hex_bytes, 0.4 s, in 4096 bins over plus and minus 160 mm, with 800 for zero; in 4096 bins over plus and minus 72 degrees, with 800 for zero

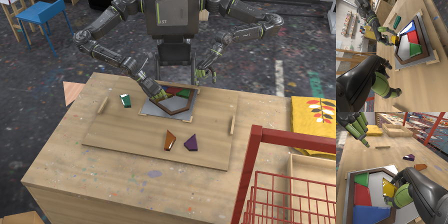R -74 1029 1141, 36 89 27, 60 0 -80, 25, tips 15 19 124, 15 72 126, 6 45 62, -10 42 56, -22 41 51. L 140 967 1152, 10 90 -43, 97 0 23, 42, tips 15 -8 125, 15 -86 125, 6 -44 74, -10 -40 66, -21 -39 59. Base. Camera 1111, -3 71 70, 100 4 0

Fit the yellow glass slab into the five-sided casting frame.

9197AB8EA8BC801693E787F47FE80A8008008008008008007FD80E8008008008008008068007FB8047F48E2800800800800800800800800800800800800800800800800800800
